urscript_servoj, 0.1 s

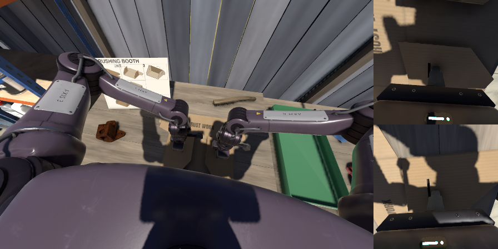R joints 83 33 -115 114 -66 -17 78, 345 -110 44, 0 0 -100, -100 -2 0, 0. L joints 85 27 -118 113 -63 -15 84, 341 86 42, -1 0 -100, -100 -1 1, 0. Torso joints 825. Base. Camera 122 12 679, 49 9 -87, 19 -98 0
servoj([1.4431, 0.5736, -2.0053, 1.9965, -1.1444, -0.3037, 1.3590]) # right
rq_move(255) # right
servoj([1.4814, 0.4699, -2.0543, 1.9721, -1.1067, -0.2698, 1.4719]) # left
rq_move(255) # left
set_torso([0.825])
set_base([0.000, 0.000, 0.0000])

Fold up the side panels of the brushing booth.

servoj([1.5139, 0.6254, -1.9630, 2.0819, -1.2136, -0.2486, 1.3981]) # right
rq_move(254) # right
servoj([1.5719, 0.5138, -2.0321, 2.0643, -1.1544, -0.2108, 1.5205]) # left
